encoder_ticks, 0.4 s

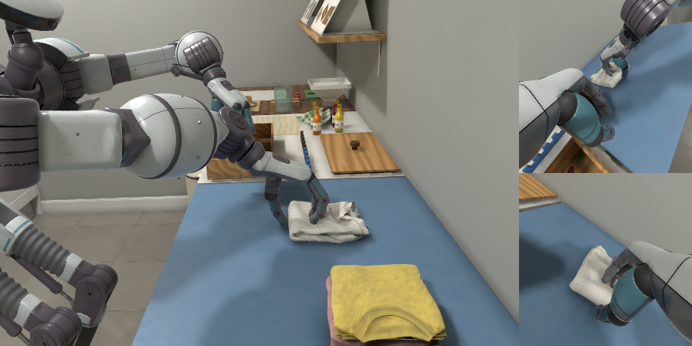R joints 134 40 -108 110 45 -60 78, 812 -62 28, 14 1 -99, 98 16 14, 46, tips 21 25 153, 30 91 154, 5 91 154. L joints 128 65 -84 133 72 -60 50, 617 130 137, -1 -15 -99, -89 45 -6, 20, tips 21 -37 153, 30 -78 154, 6 -78 154. Torso joints 287. Base. Camera 911 -921 479, -19 91 -37, 98 19 -5
3569,2500,823,3301,2564,1367,2936,46,21,25,153,30,91,154,5,91,154,3503,2789,1087,3565,2867,1361,2616,20,21,-37,153,30,-78,154,6,-78,154,287,0,0,2048

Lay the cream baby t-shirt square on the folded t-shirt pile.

3564,2501,824,3300,2560,1371,2939,44,21,27,153,30,90,155,6,90,155,3502,2789,1087,3565,2867,1361,2615,20,22,-37,153,30,-78,154,6,-78,154,287,0,0,2048
